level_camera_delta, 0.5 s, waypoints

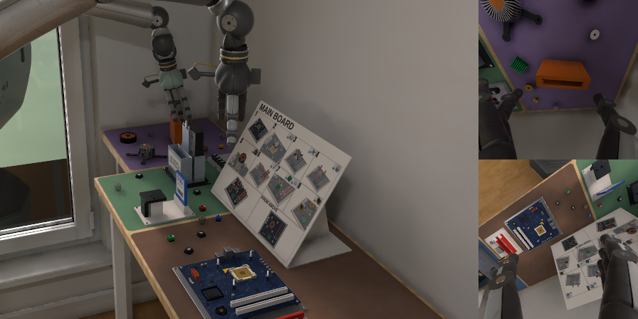R 4 484 1230, 0 100 0, -2 0 100, 126, tips 0 -75 145, 23 74 147, 0 74 147, -23 74 147. L -177 698 1908, 20 98 5, -26 1 97, 115, tips 0 67 145, 23 -102 129, 0 -65 147, -23 -103 129. Base. Camera 818, 2 42 91, 100 -4 0

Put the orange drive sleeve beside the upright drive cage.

R499500499499500501500i500500500m500500500r500500500 L494522504500500500499t500499500i500500500m500500500r500500501 B500500500
